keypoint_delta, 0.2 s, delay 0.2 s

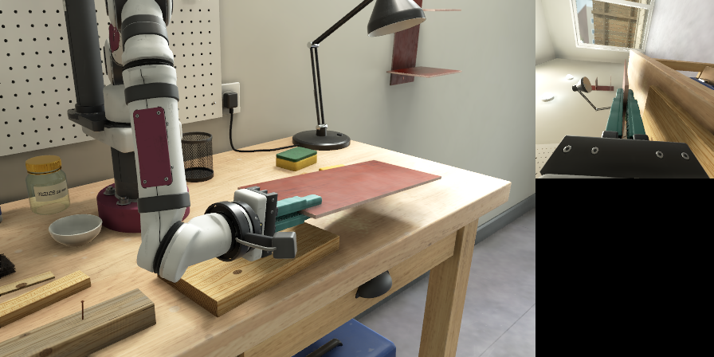R 63 268 619, 68 12 73, -8 99 -9, 5. Camera 381, 0 34 94, 100 0 0

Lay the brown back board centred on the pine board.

R415498449502505499502495500
